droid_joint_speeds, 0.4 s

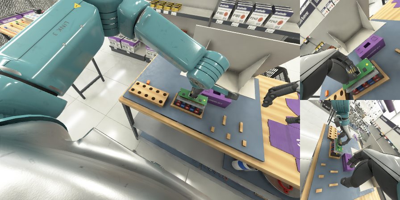R joints 76 65 -49 119 94 -76 -3, 444 -226 210, 0 0 -100, 58 82 0, 46, tips 15 17 125, 24 77 126, 6 77 125. L joints 113 12 -109 109 61 -78 109, 480 -1 118, 1 -2 -100, -100 -7 -1, 14, tips 16 -32 124, 25 -60 126, 7 -61 125. Torso joints 293. Base. Camera 136 34 478, 50 27 -82, 47 -88 0

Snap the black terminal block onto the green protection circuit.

[0.00, 0.00, 0.00, -0.01, 0.00, 0.00, 0.00, 0.52, 0.000, 0.000, 0.000, 0.000, 0.000, 0.000, 0.000, 0.000, 0.000, -0.04, -0.01, -0.03, -0.01, -0.06, 0.01, 0.03, 1.00, -0.003, -0.001, -0.001, 0.000, 0.000, 0.000, 0.000, 0.000, 0.000, -0.001, 0.000, 0.000, 0.000]
